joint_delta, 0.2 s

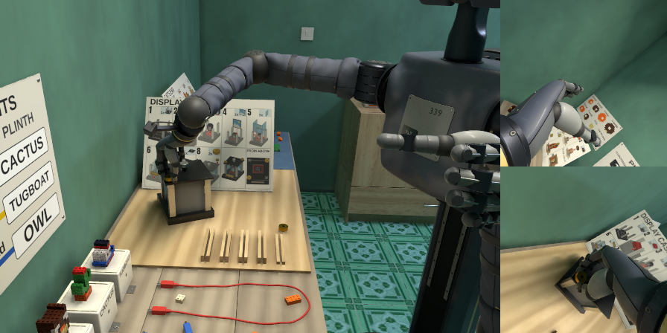R joints 94 48 -104 91 60 -96 118, 589 -362 152, 0 0 -100, 27 -96 0, 17, tips 11 30 124, 25 60 126, 7 63 125, -9 40 60, -21 40 54. L joints 25 19 16 140 0 -65 95, 517 363 481, 95 -28 14, -25 -95 -21, 96, tips 15 12 123, 21 -106 124, 4 -106 125, -13 -107 122, -28 -104 102. Torso joints 694. Base. Camera 792 610 608, -37 -84 -40, -92 40 3

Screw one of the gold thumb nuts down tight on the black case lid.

R494477507466526459560484t508521493i497489496m499489496r499500498l500499499 L501501500501501498500500 B500500500
